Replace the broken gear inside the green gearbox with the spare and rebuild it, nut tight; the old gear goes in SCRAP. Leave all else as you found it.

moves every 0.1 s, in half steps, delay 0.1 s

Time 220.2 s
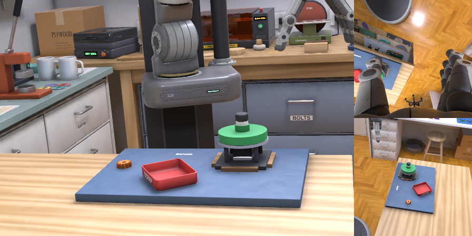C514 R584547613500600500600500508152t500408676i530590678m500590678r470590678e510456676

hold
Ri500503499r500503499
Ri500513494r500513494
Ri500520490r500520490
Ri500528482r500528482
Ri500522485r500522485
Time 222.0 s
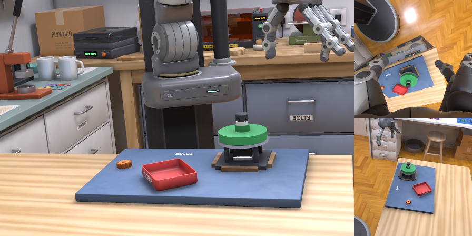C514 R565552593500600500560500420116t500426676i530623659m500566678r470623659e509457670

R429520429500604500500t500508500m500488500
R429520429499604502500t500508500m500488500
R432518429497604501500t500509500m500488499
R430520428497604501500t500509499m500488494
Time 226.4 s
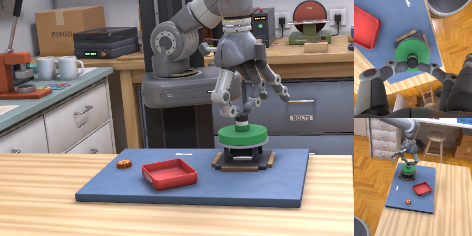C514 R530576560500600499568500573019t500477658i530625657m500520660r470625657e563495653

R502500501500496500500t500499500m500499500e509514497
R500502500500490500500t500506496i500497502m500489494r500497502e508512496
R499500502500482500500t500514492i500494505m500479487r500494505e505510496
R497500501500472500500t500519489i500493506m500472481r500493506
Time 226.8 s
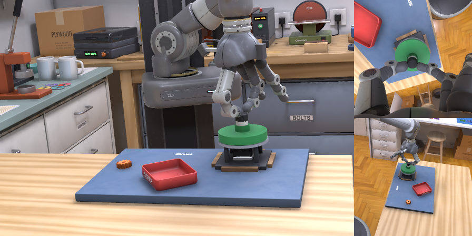C514 R530576560500600500562500578019t500476658i530622659m500518660r470622659e565498652

R500500500500458500500i500492506r500492506
R500500500500448500500t500520489i500492506m500470481r500492506
R497500501500442500500i500492506r500492506
R497500501500442500500i500492505r500492505
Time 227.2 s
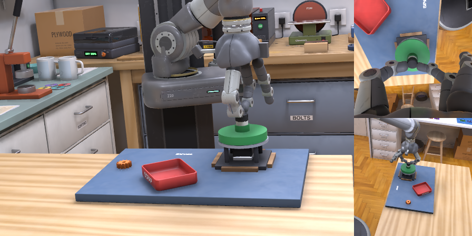C514 R530576560500600500530500595018t500477658i530613666m500518660r470613666e561492653

R497500501500464500500i500492505r500492505
R500500500500488500500i500492505r500492505
Ri500492505r500492505
Rt500520488i500492505r500492505
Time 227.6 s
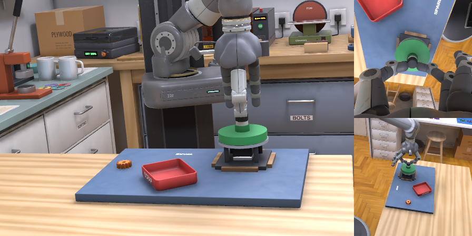C514 R530576560500600499514501599018t500477658i530605671m500518660r470605671e559490653

R500502500500496500500t500519489i500494503m500472482r500494503
R498502499502474501500t500516491i500496502m500476486
R497502501503446499500t500514492m500479488r500498501
R497502501501420498500t500512493i500498501m500481489r500497501
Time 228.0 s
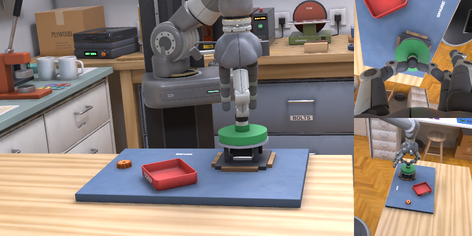C514 R530576560500600500493500600018t500477658i530598675m500518661r470598675e556487653

R497502501500404500500m500483490
R497502501500398500500t500511494m500483491
R498502499500396500500m500484491
R498500499500396500500t500510494i500499500
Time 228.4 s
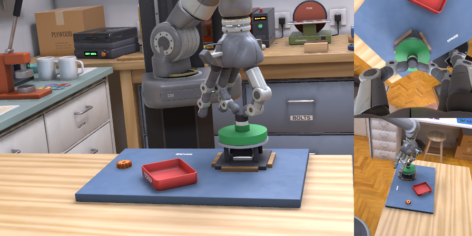C514 R530576560500600500433500574018t500477658i530596676m500518660r470595676e548480653

R498500499500396500500
R498502499501396498500i500499500
R498500499501396498500
R499500497500398500500
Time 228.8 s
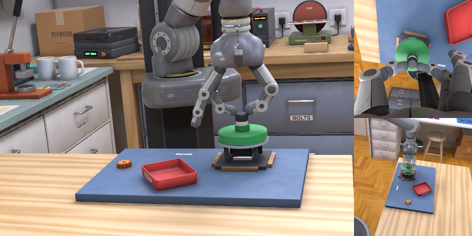C514 R529576560500600501400500493018t500477658i530595676m500518660r470595676e535473652

R501500498498396499500e469486496
R501500498498396499500
R501500498500398500500
R501500498500398500500
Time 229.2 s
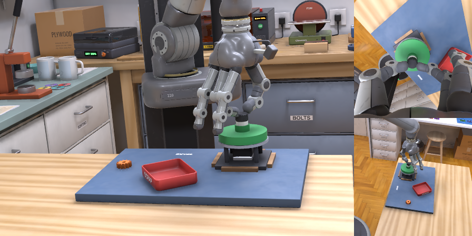C514 R530576559499600500436499424018t500477658i530595676m500518660r470595676e528470651

R501500498501396498500
R501500498501396498500
R502500501500396500500
R502500501500396500500
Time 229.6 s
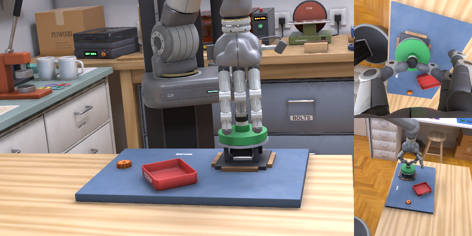C514 R530576559500600500511500401018t500477658i530595676m500518660r470595676e521469650

R502500501500398500500
R502500501500398500500e483496496
R502500501500398500500
R501500503500398500500
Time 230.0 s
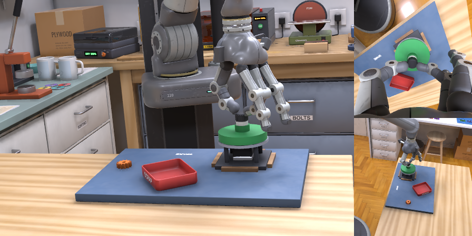C514 R530576559500600499579500438018t500477658i530595676m500518660r470595676e517467649

R501500503501396498500
R499500502502396501500
R499500502500398500500
R499500502500396500500
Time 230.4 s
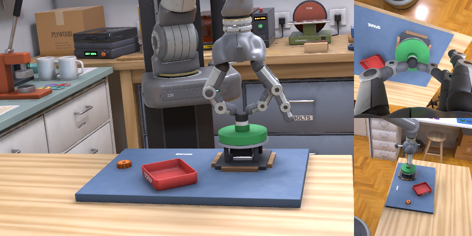C514 R530576560500600500599500513018t500477658i530595676m500518660r470595676e511467648

R499500502500396500500
R499500502500396500500e487500498
R499500502500400500500
R497500501500414500500
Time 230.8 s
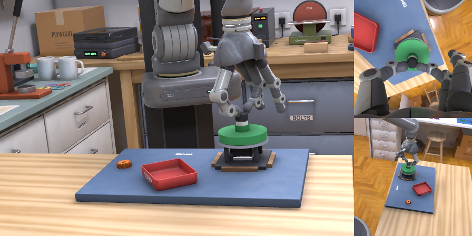C514 R530576560500600500567500574018t500477658i530595676m500518660r470595676e508467648

R497500501500434500500
R497500501500464500500
R500500500500488500500
hold
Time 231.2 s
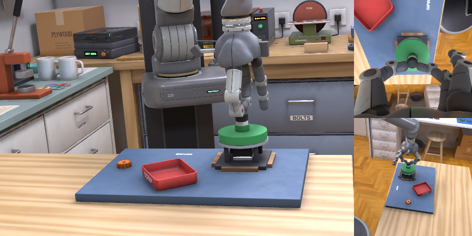C514 R530576560500600500532500595018t500477658i530595676m500518660r470595676e506467647

hold
R500500500500504500500t500506497m500491496
R498500499500506500500t500501500m500499500
R498500499500508500500t500498500m500501500
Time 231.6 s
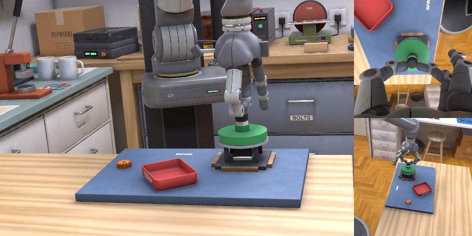C514 R530576560500600500533500594018t500477658i530595676m500518660r470595676e506467647

R500500500500516500500t500497500m500503500
R500500500500548500500t500496500m500504500
R500500500500584500500t500498500i500505497m500504500r500505497
R501500498500600500500i500516491r500516491
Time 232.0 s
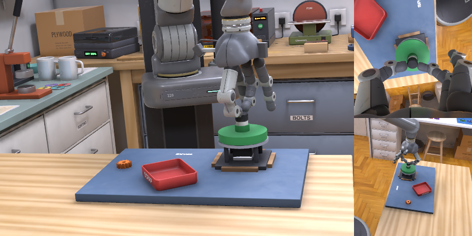C514 R530576560500600500566500575024t500474658i530595676m500522661r470595676e508467647

R501500498500604500500t500501500i500520488r500517491
R500500500500604500500i500519488r500516490
R500500500500602500500i500515489r500514490
R501500498500602500500i500511492r500512490e528502504
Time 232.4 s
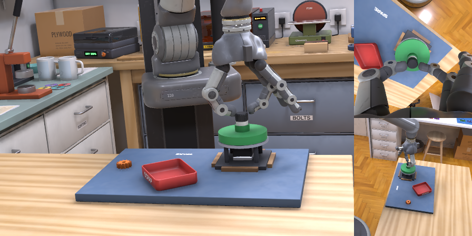C514 R530576560500600500600500506025t500475658i530617663m500523661r470615665e511467648

R501500498500602500500r500509493
R500500500500602500500r500505496
R497500501500602500500r500503498
R498500499500602500500
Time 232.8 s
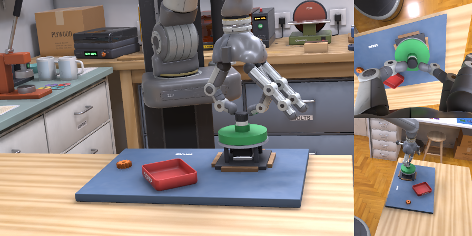C514 R530576559500600500574500433025t500475658i530624657m500523661r470624657e517468649

R500500500500602500500
R498500499502604501500i500500499
R497500501500606500500
R498500499500608500500i500501499e532506507
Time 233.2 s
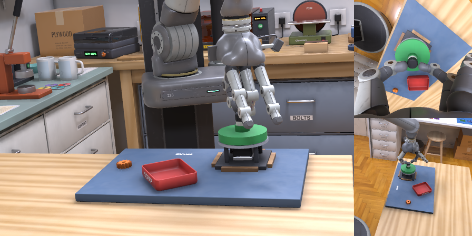C514 R530576559500600500513500401025t500475658i530623659m500523661r470625657e520468650

R499500502500606500500i500505496
R500500500500606500500i500505496
R497500501500608500500i500503497
R499500502500608500500
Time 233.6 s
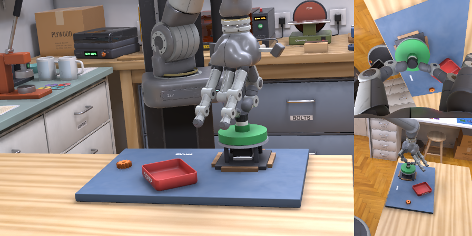C514 R530576559500600500436500424025t500475658i530625657m500523661r470625657e527470651

R501500503500608500500
R499500502500608500500e541518508
R499500502500608500500i500503497
R502500501500606500500
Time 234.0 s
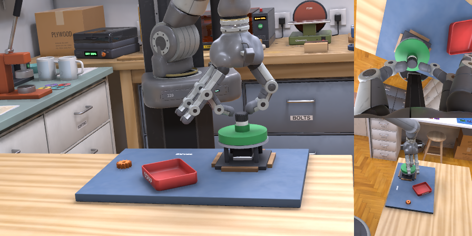C514 R529576560500600500400500508025t500475658i530622659m500523661r470625657e537474653

R502500501502606501500
R500502500502606501500i500504496
R500502500499608502500
R501500503499608502500
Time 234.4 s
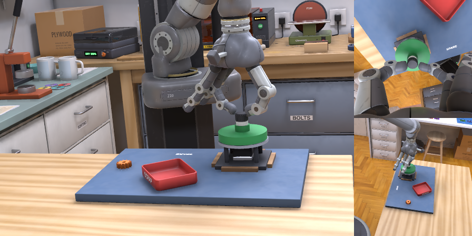C514 R530576560500600500430500572025t500475658i530622659m500523661r470625657e544478653

R502498501500608500500
R501500498500606500500
R501502498500606500500
R502502501500606500500
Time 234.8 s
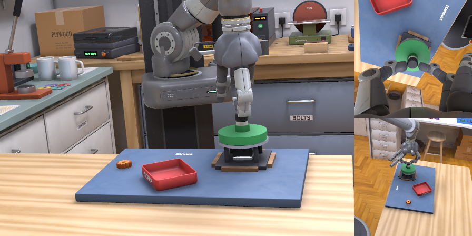C514 R530576560500600500506500600025t500475658i530622659m500523661r470625657e555486653

R500500500500606500500
R500500500500584500500
R500500500501542498500
hold
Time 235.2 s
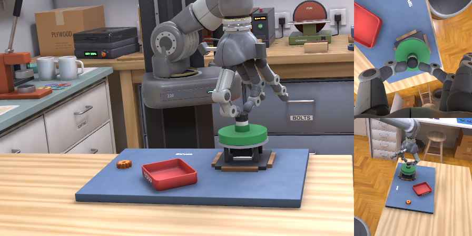C514 R530576560500600500569500573025t500475658i530622659m500523661r470625657e565498652

hold
hold
Rt500505500i500503497m500494500e508512498
R500500500500496500500
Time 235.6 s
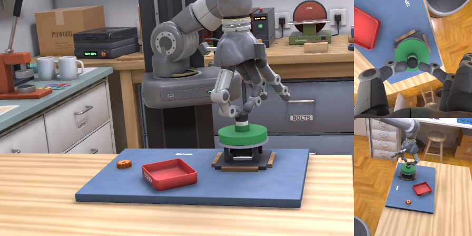C514 R530576560501600500569500572023t500476658i530622659m500522661r470625657e566499652

R500502500500492500500e509514497
R500500500500488500500t500501498i500503497m500497498e508514498
R500502500500482500500t500507495i500500499m500488492r500497503
R500502500500468500500t500513492i500497503m500479486r500493506
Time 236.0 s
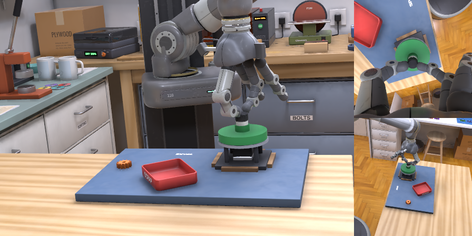C514 R530576560500600500562500578019t500477658i530620661m500519660r470625657e567501651

R499500502500436500500t500516491i500494505m500475484r500491508
R499500502500406500500t500517491i500493505m500474484r500492507
R499500502500394500500i500493505r500492506
R497500501500392500500t500516491i500494504m500475485r500492506
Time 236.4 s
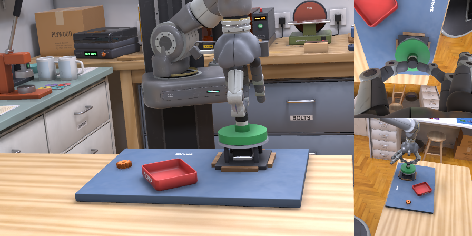C514 R530576560500600500503500600018t500477658i530612667m500519660r470614666e559491653

R497500501500392500500i500493504m500476486
R497500501500392500500t500515492i500493504m500477487r500498501
R497500501500392500500t500514492i500493504m500478487
R498500499500392500500t500514493i500493504m500479488
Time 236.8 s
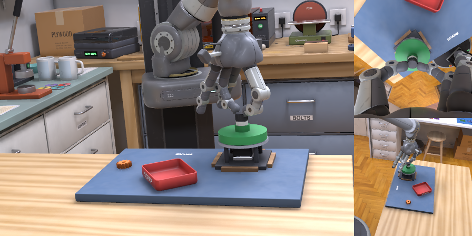C514 R530576560500600500428500569018t500477658i530605672m500519661r470608670e548480653

R498500499500392500500t500513493i500494503m500480488r500497502
R498500499500392500500i500495502m500481489r500495503
R498500499500392500500t500512493i500496502
R498500499500392500500i500496502r500498501
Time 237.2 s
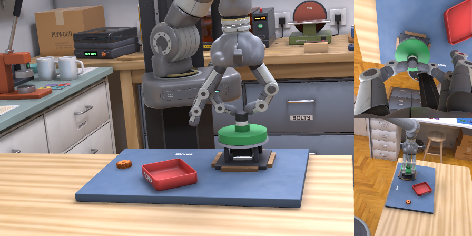C514 R530576560500600500400500504018t500477658i530598675m500519661r470605672e540475653

R498500499500394500500t500512494r500498501
R498500499500394500500m500482490r500498501e470488495
R501500498500392500500
R501500498500392500500
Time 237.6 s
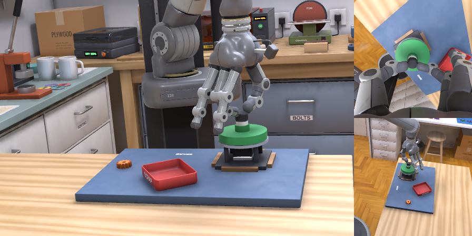C514 R530576559499600500438500422018t500477659i530595676m500519661r470602673e529471651

R500500500501392498500i500499500r500498501
R500500500501392498500
R500500500500392500500
R500500500500394500500
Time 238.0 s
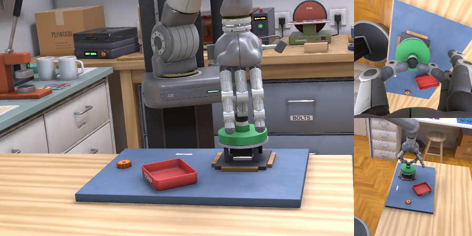C514 R530576559500600500517500401018t500477659i530594676m500519661r470601674e522469650

R500500500500396500500t500511494r500498501
R500500500501396498500e482496498
R500500500501396498500m500483490
R502500501500398500500
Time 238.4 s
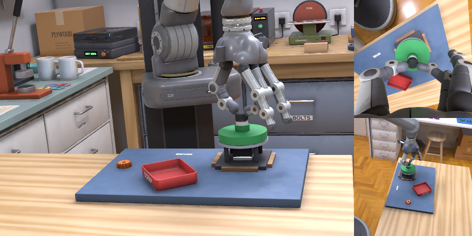C514 R530576560500600500583500444018t500477659i530594676m500519661r470599675e517468649

R500500500498398499500r500499500
R500500500500398500500
R499500502500398500500
R499500502501398498500r500497501
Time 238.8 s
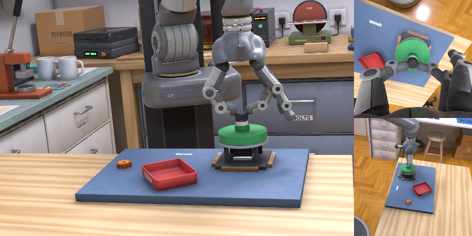C514 R530576560500600500600500509018t500477659i530594676m500519661r470598675e513467649

R499500502501398498500
R499500502500398500500
R499500502500404500500
R499500502500414500500
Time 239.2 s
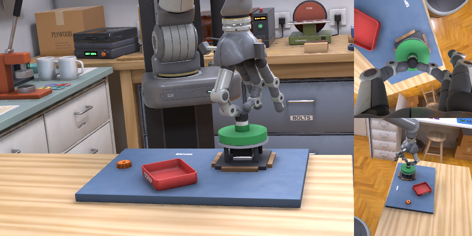C514 R530576560500600500557500582018t500477659i530594676m500519661r470595676e507467648

R499500502500440500500
R500500500500474500500
hold
hold
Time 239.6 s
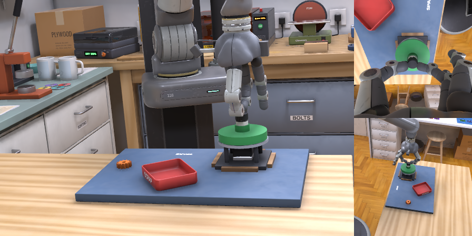C514 R530576560500600500532500595018t500477659i530594676m500519661r470595676e506467647

Rt500508496m500486493
R500500500500504500500t500503499m500495498
R500500500500508500500t500499500m500501500
R500500500500516500500t500498500m500502500
R500500500500550500500t500496500m500504500
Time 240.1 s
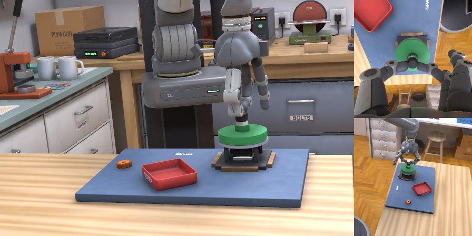C514 R530576560500600500539500592019t500477659i530594676m500519661r470595676e506467647

R500500500500586500500t500497500i500507497m500504500r500507497
R501500498500600500500t500499500i500517491r500516491
R501500498500602500500t500500499i500520488r500519489
R500500500500602500500t500501499i500519487m500500499r500516490
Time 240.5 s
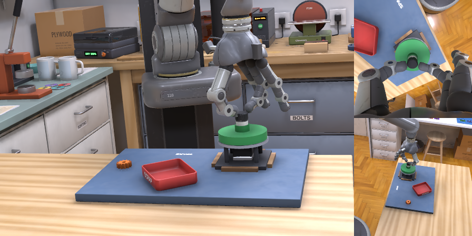C514 R530576560500600500585500553025t500474659i530605671m500523661r470605671e509467648

R500498500500604500500i500515489r500514489
R498500499500604500500i500510492r500510492
R501500498500602500500i500506495r500507494e527504503
R501500498500602500500
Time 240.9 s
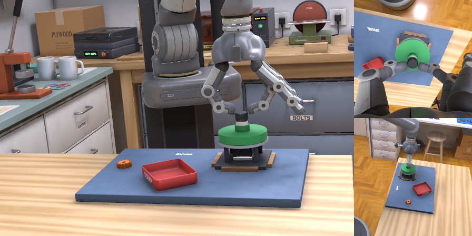C514 R530576559500600500594500466024t500475658i530623658m500522660r470623659e514467649

R500500500500602500500r500502498
R497500501500602500500i500501499
R497500501500602500500
R498500499500602500500
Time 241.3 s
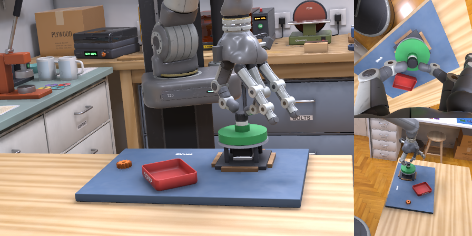C514 R530576559500600500551500414024t500475658i530624657m500522660r470624657e518468649

R498500499500606500500e529506503
R498500499500606500500
R499500502500608500500
R499500502500608500500
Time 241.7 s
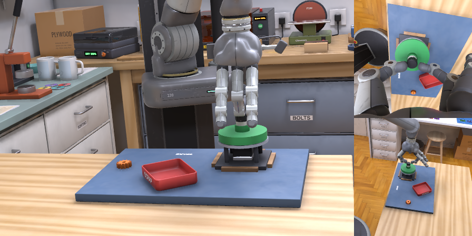C514 R530576559500600500462500408024t500475658i530624657m500522660r470625657e525469651

R499500502500606500500
R499500502500608500500
R499502502500608500500e539514507
R499500502500606500500
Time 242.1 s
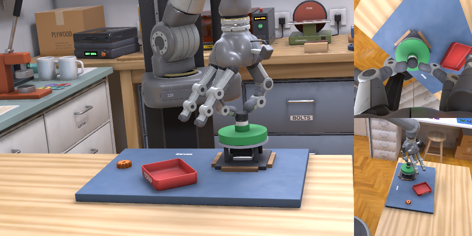C514 R529576560500600500406500466024t500475658i530624657m500522660r470625657e532472652

R502500501500608500500
R500500500499608502500
R499500502502606501500
R501500503500606500500
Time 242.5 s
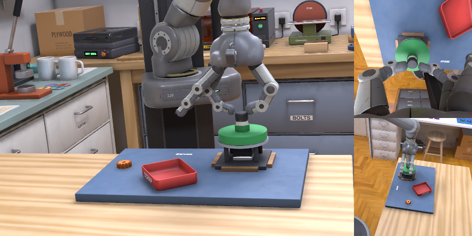C514 R529576560500600500412500547024t500475658i530625657m500522660r470625657e541476653

R500500500500606500500e553534504
R502500501500608500500
R503502499502608501500
R500502500502606501500
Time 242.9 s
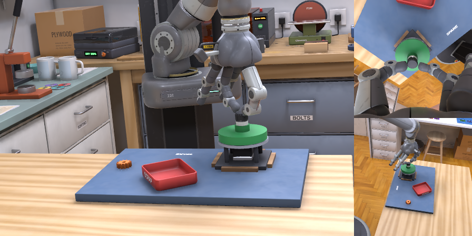C514 R530576560500600500476500597024t500475658i530625657m500522660r470625657e553484653

R500500500500606500500
R502500501500606500500
R500500500500606500500
R501502498500586500500
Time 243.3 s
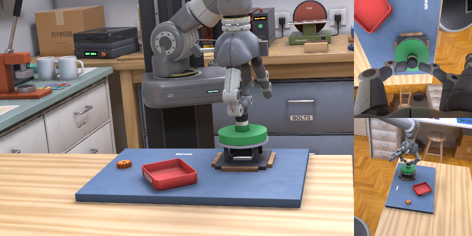C514 R530576560500600500546500589024t500475658i530625657m500522660r470625657e561492653

R501502498500542500500
hold
hold
hold
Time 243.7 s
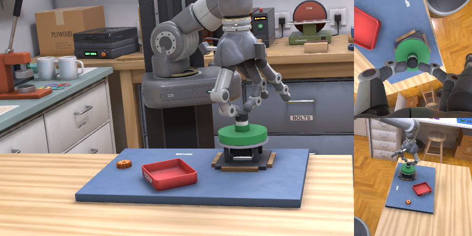C514 R530576560500600500570500572024t500475658i530625657m500522660r470625657e566499652

R499500502500498500500t500505500m500495500
R499500502500496500500e507510497
R500498500500492500500m500495500e509514497
R502500501500490500500t500501499i500500501m500498499r500500501e507510497
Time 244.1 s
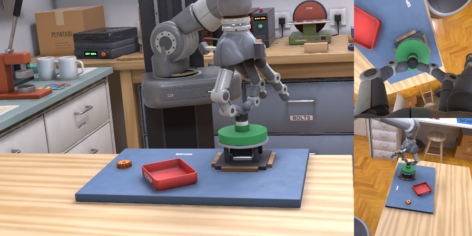C514 R530576560500600500568500573019t500477658i530625657m500519660r470625657e566500652

R502500501500482500500t500508495i500496504m500487492r500496504e498498499
R500502500500466500500t500515491i500493506m500477485r500493506
R500500500500436500500t500518489i500493506m500473482r500493506
R500500500500406500500i500492506r500492506
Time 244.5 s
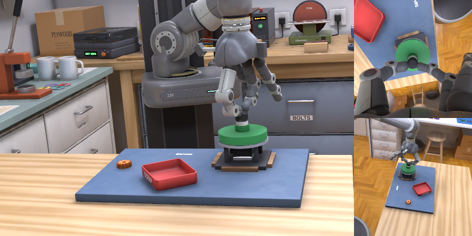C514 R530576560500600500543500590019t500477658i530619662m500519660r470619662e564496652

R499500502500394500500t500518490i500492506m500472483r500492506
R499500502500392500500i500492506m500473484r500492506
R499500502500392500500t500517490i500492505m500474484r500492505
R500500500500392500500t500516491i500492505m500476485r500492505
